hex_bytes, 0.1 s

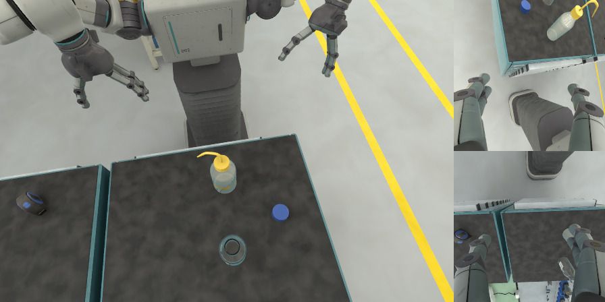R -294 450 384, 2 100 -2, 99 -1 17, 126, tips 0 -73 146, 12 72 147, -12 72 147. L 202 517 545, -35 84 -42, -93 -35 8, 126, tips 0 73 146, 12 -72 147, -12 -72 147. Camera 747, -4 89 46, 100 5 0

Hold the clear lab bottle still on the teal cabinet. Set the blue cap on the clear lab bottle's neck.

79F7D08457C07C27AA2838008248028007DB8028007DB80280077283D7C48287F327B8007DC802800829803800829803
